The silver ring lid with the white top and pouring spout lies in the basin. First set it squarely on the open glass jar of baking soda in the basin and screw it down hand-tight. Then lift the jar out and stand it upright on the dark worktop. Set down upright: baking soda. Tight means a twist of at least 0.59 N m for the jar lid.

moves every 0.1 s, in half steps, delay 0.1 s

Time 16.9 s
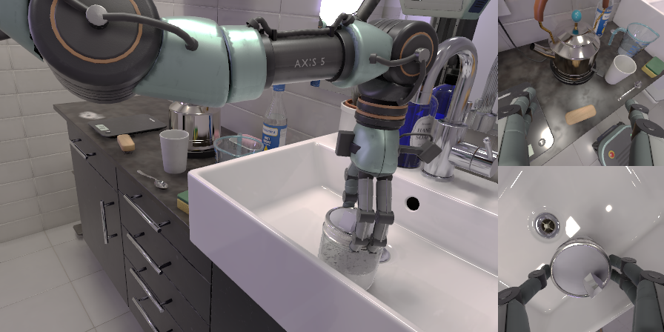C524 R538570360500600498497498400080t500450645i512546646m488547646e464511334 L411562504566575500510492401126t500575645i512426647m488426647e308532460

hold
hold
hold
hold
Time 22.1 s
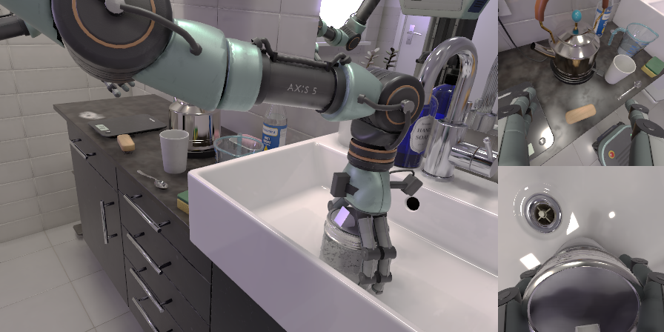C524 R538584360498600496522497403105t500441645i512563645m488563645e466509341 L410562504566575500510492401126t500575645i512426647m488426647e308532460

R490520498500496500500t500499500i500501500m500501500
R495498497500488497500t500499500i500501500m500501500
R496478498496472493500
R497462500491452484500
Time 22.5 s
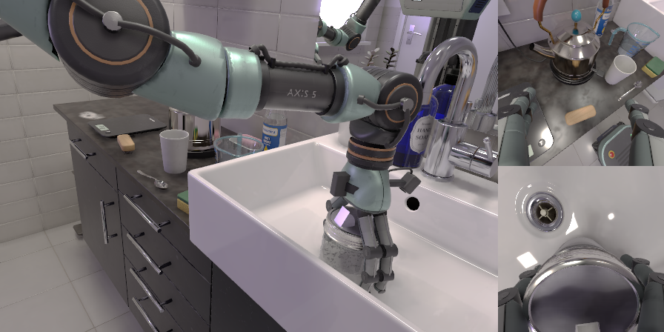C524 R538584360499600495527495404108t500439645i512565645m488565645e463512339 L412562504566575500510492401126t500575645i512426647m488426647e308532460

R494460500486434481500i500500501m500500501
R492478499479428481500t500499501i500499501m500499501
R496492501474424483500i500498501m500498501
R498498501471424485500t500498500
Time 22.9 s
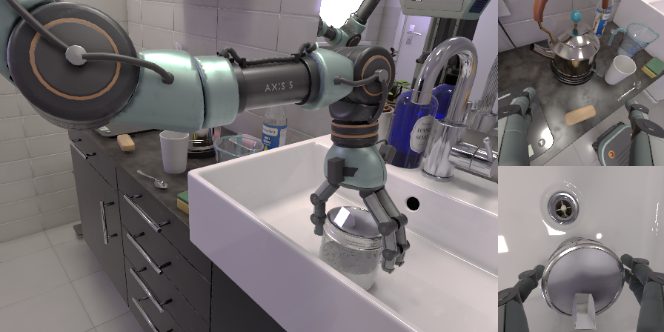C524 R537577360516598487565480427109t500439645i512565645m488565645e456519333 L411562504566575501510492401126t500575645i512426647m488426647e307532460

R498498501468426488500t500499500i500498501m500498501
R496498501464426489500
R494496500458428489500
R494498500455432491500
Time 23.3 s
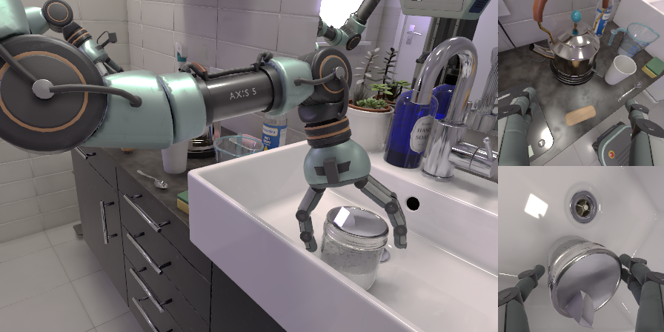C524 R538577360535591479590461480108t500437645i512563646m488563646e449525331 L412562504566575500510492401126t500575645i512426647m488426647e308532460

R496498501452432494500m500499500
R496500501448436495500
R497500500444438496500
R496498501441440499500
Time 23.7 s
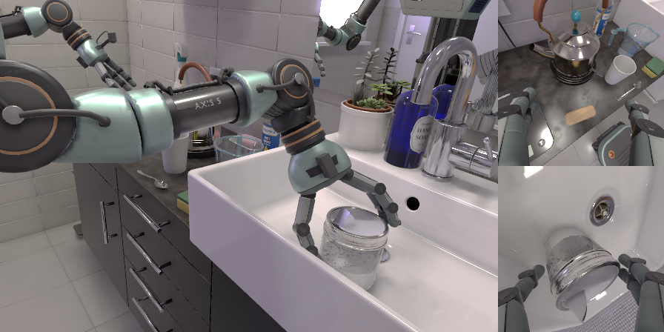C524 R537576360553580471583460539108t500437645i512562646m488562646e441531332 L412562504566575500510492401126t500575645i512426647m488426647e308532460

R496498501443446499500
R497498500448454501500
R497500497455464500500
R497500500463474500500
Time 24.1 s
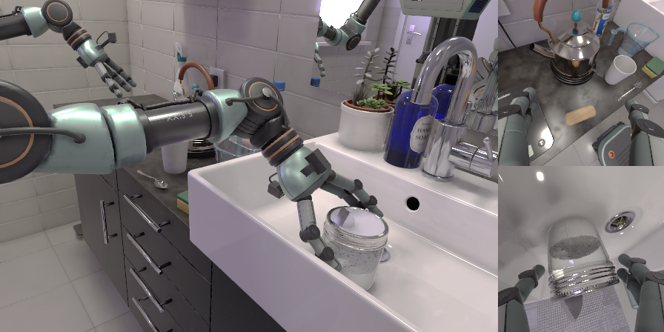C524 R537576360567565464557486581108t500437645i512562646m488562646e433534335 L412562504566575500510492401126t500575645i512426647m488426647e308532460

R499500498477484501500
R499498498490492501500
R499498498497498500500
hold
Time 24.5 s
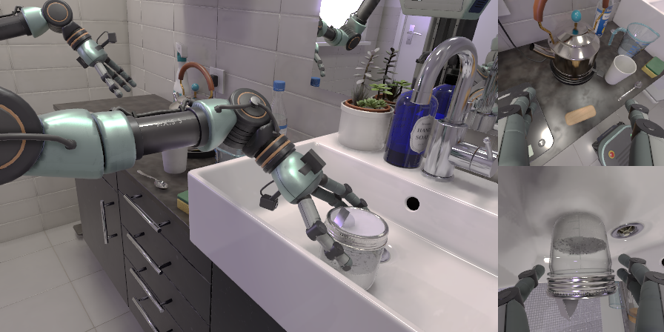C524 R537576360572558463545502589108t500437645i512562646m488562646e431535336 L412562504566575500510492401126t500575645i512426647m488426647e308532460

R499500498
hold
hold
R499500498
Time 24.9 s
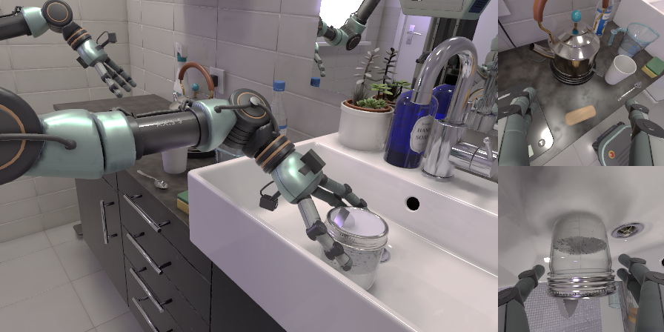C524 R537576360572558462545503589108t500437645i512562646m488562646e431535336 L412562504566575500510492401126t500575645i512426647m488426647e308532460

hold
hold
hold
Rt500505500i500495500m500494500
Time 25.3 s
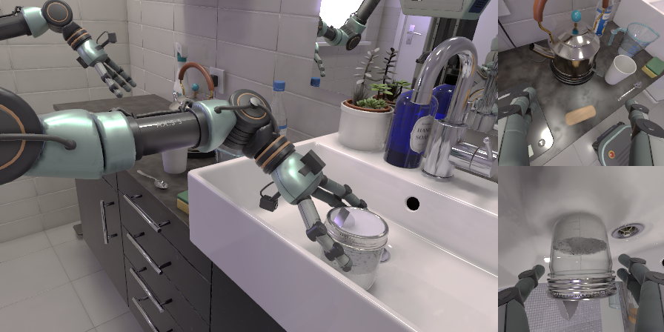C524 R537576360572558462545502589108t500437645i512562646m488562646e431535336 L412562504566575500510492401126t500575645i512426647m488426647e308532460

hold
Ri500495500m500494500
Rt500502500i500495500m500494500
Rt500502500i500494500m500494500
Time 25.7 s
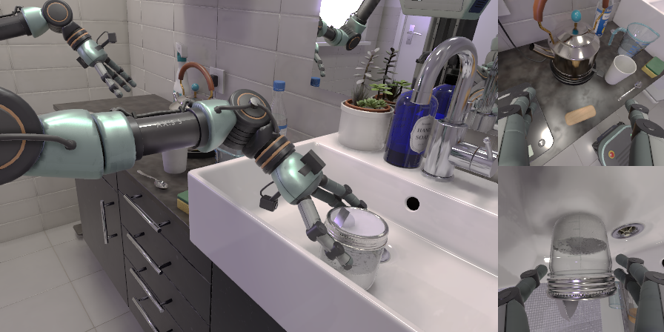C524 R537576360572558462545502589099t500441645i512558646m488556646e431535336 L412562504566575500510492401126t500575645i512426647m488426647e308532460

Rt500502500i500494500m500494500
Rt500503500i500494500m500494500
Rt500504500i500494500m500494500
Rt500504500i500494500m500494500
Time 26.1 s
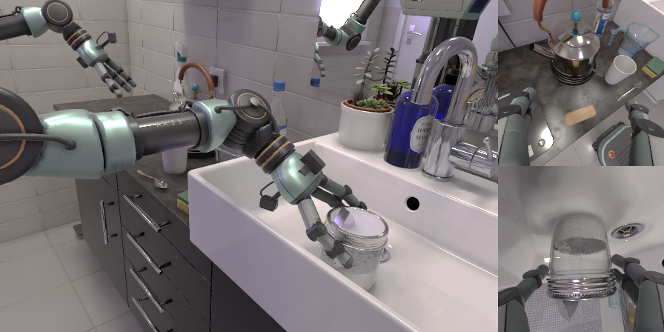C524 R537576360572558462545502589090t500444645i512552646m488550646e431535336 L412562504566575500510492401126t500575645i512426647m488426647e308532460

Rt500504500i500494500m500499500
Rt500504500i500499500
Rt500504500m500501500
Ri500496500m500496500
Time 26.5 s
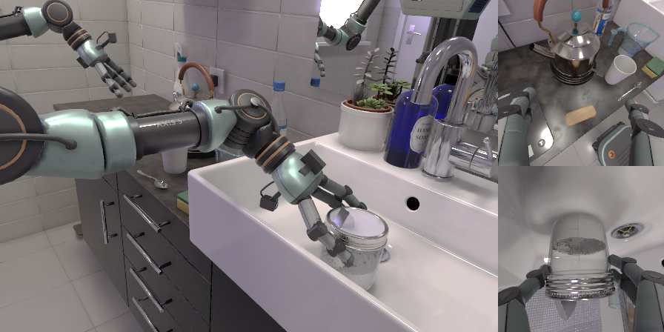C524 R538576360572558462545502589083t500448645i512547646m488548646e431535336 L412562504566575500510492401126t500575645i512426647m488426647e308532460

Rt500516500i500485500m500485500
Rt500527497i500476498m500476498
Rt500532496i500473497m500473497
Rt500534494i500472496m500473496
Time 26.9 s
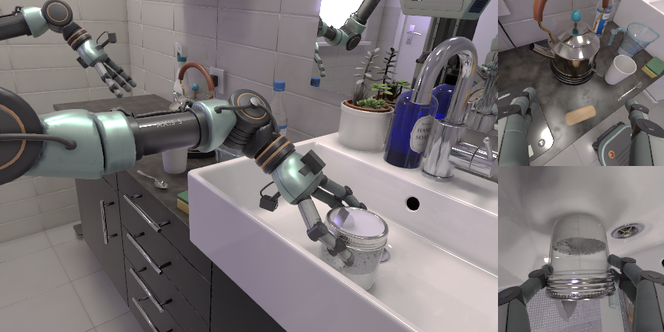C524 R537576360572558462545502589078t500450645i512546647m488546647e431535336 L412562504566575500510492401126t500575645i512426647m488426647e308532460

hold
Ri500471496
hold
hold
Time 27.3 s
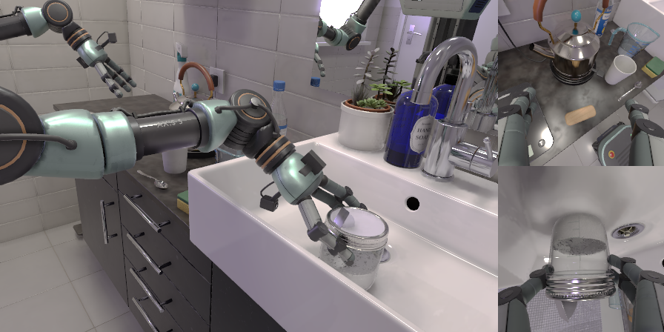C524 R538576360572558462545503589077t500451645i512546646m488545647e431535336 L412562504566575500510492401126t500575645i512426647m488426647e308532460

hold
hold
R497496500
hold
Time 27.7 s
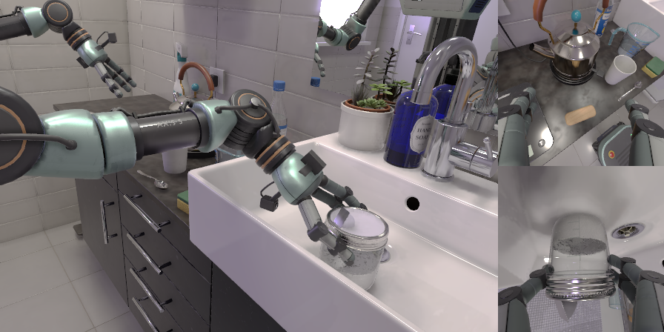C524 R538576360572558462545503589077t500451645i512546646m488545647e431535336 L412562504566575500510492401126t500575645i512426647m488426647e308532460

hold
hold
R497488500e498492501 L499490498e503494500
R497474500e498478501 L499476498e503478500
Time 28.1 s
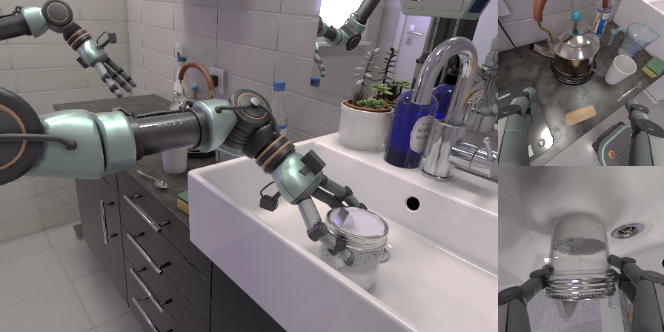C524 R538576360572558462545503589077t500451645i512546646m488545647e431535336 L412562504566575500510492401126t500575645i512426647m488426647e308532460

R499456498e501464502 L497460500e503464500
R499444498e503458500 L497450500e503458503
R497442500e503458500 L497448500e503458503
R497448500e501460502 L497452500e503460503
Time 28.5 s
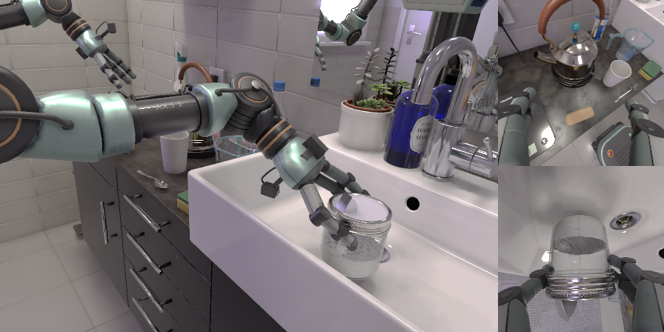C524 R537568360572558462545502589077t500451645i512546647m488545647e431529335 L412554504566575500510492401126t500575645i512426647m488426647e308525461

R497456500e501460502 L499458498e503460500
R497458500e500460503 L499462498e503462497
R497458500e500460503 L497462500e503460497
R499458498e500458503 L496462498e503460497
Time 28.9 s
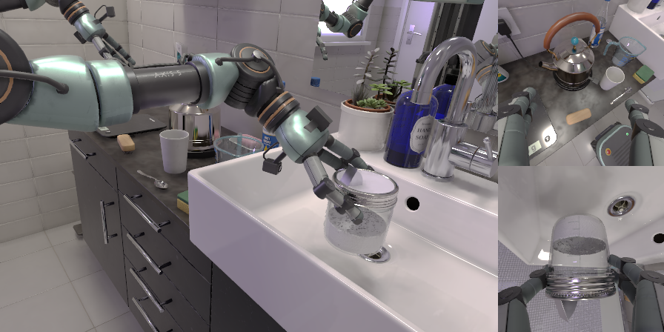C524 R537559360572558462545502589077t500451645i512546647m488545647e431520335 L412545504566575500510492401126t500575645i512426647m488426647e308516461

R497466500e501458504 L496470498e503462495
R497480500e501474504 L499484498e505478496
L499494498
hold
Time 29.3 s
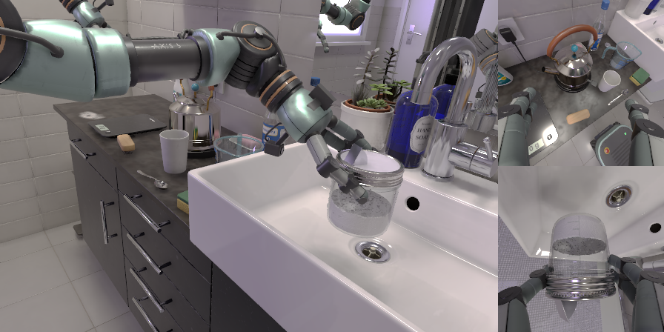C524 R537553360572558462545502589077t500451645i512546647m488545647e431512336 L412539504566575500510492401126t500575645i512426647m488426647e308509460

hold
hold
hold
R489488502500502500500
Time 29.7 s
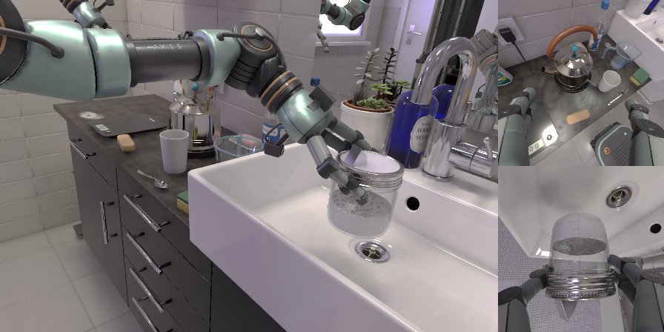C524 R537553360572558462545502589077t500451645i512546647m488545647e431512336 L412539504566575500510492401126t500575645i512426647m488426647e308509460

R480482507500504500500
R471478512500508500500
R461472516500514497500
R447470522500520497500
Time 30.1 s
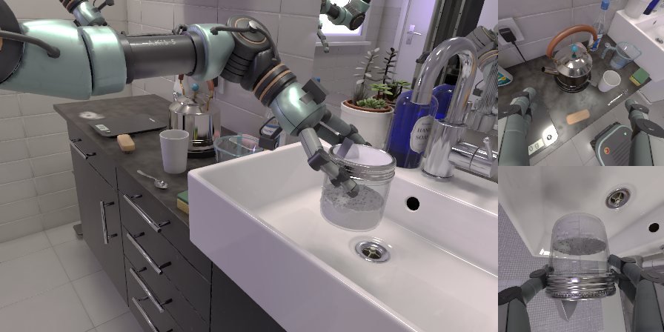C524 R534551362571558460548502588077t500451645i512546647m488545647e429513337 L412539504566575500510492401126t500575645i512426647m488426647e308509460

R436470527502522499500
R427474535502510499500
R420480543500492500500
R429488546500470500500
